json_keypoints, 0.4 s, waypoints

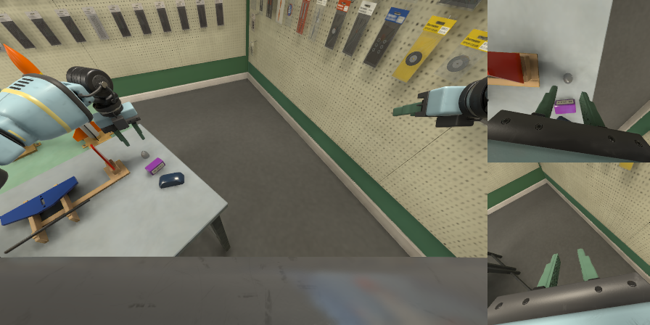R 524 -409 278, 71 -1 -70, -1 -100 1, 34. L 606 403 100, -1 -1 -100, 62 -78 0, 43. Base. Head 0 53. Camera 179 0 524, 60 0 -80, 0 -100 0
{"right": {"points": [439.2, -407.2, 362.3, 524.6, -381.6, 277.4, 524.2, -435.7, 278.1]}, "left": {"points": [607.7, 404.4, 219.5, 626.0, 378.0, 99.6, 586.7, 427.5, 99.4]}, "base": [0.0, 0.0, 0.000], "head": [0.001, 0.924]}

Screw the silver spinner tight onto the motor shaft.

{"right": {"points": [439.2, -407.3, 362.2, 524.6, -381.7, 277.4, 524.3, -435.8, 278.0]}, "left": {"points": [606.3, 407.2, 135.1, 626.0, 381.0, 15.4, 586.2, 430.2, 14.8]}, "base": [0.0, 0.1, 0.000]}
